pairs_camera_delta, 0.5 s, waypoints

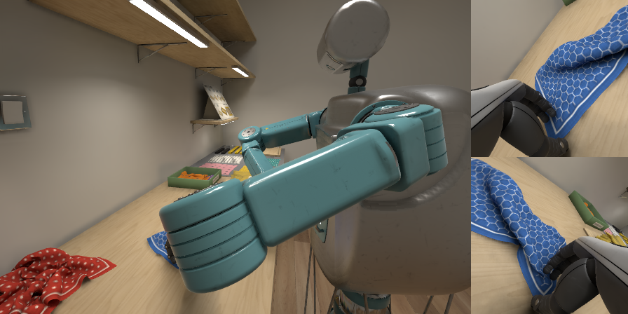R 31 256 796, -3 97 24, -54 -21 82, 37, tips 15 21 124, 21 73 125, 4 73 125. L -143 287 642, -4 97 24, 78 18 -60, 38, tips 15 -20 125, 21 -73 126, 4 -74 125. Base. Camera 1220, 1 -98 -22

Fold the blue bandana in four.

R: position x=+0 y=+4 z=+1 grip=-1 thumb thumb_x=+0 thumb_y=+2 thumb_z=+0 index index_x=+0 index_y=-1 index_z=+0 middle middle_x=+0 middle_y=+0 middle_z=+0 | L: position x=+0 y=+6 z=+2 grip=-3 thumb thumb_x=-1 thumb_y=-2 thumb_z=-1 index index_x=+0 index_y=+3 index_z=-1 middle middle_x=+0 middle_y=+0 middle_z=+0 | base forward=+0 left=+0 turn_left=+0.0
